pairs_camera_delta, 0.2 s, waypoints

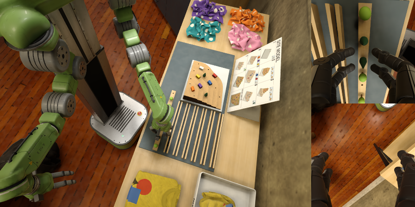R -405 328 732, -2 43 90, 91 -37 19, 126, tips 18 -74 147, 18 74 147, -18 74 147, -18 -74 147. L 28 146 1001, -1 43 91, -95 -28 12, 31, tips 19 23 146, 18 -24 147, -18 -24 147, -18 24 147. Base. Camera 1028, 1 -43 -90

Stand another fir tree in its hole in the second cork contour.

R: position x=+0 y=-1 z=+0 | L: position x=-1 y=+2 z=+3 rotation rx=-0.5 ry=+0.0 rz=+0.4 grip=-1 thumb thumb_x=+0 thumb_y=+0 thumb_z=+0 index index_x=+0 index_y=+1 index_z=+0 middle middle_x=+0 middle_y=+0 middle_z=+0 ring ring_x=+0 ring_y=+1 ring_z=+0 | base forward=+0 left=+0 turn_left=+0.0
